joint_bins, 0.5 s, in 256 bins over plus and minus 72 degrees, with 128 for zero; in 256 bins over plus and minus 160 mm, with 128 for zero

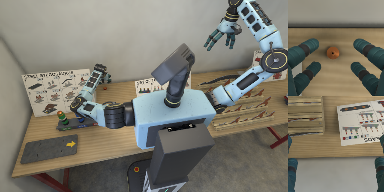R joints 8 140 24 86 144 -115 -73, 328 -342 532, 0 0 -100, 0 100 0, 112, tips 19 -66 131, 19 66 131, -19 66 131, -19 -66 131. L joints 50 45 -47 82 -131 71 -63, 638 311 99, 49 0 -87, 1 -100 1, 44, tips 19 30 131, 19 -30 131, -19 -30 131, -19 30 131. Torso joints 776. Base. Camera -313 217 922, 66 -17 -74, -20 -98 5

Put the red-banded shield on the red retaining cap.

128 128 128 128 128 128 128 255 128 128 128 128 128 128 128 128 128 128 128 128 127 126 127 123 127 123 127 102 128 128 128 128 128 128 128 128 128 128 128 128 128 128 128 128
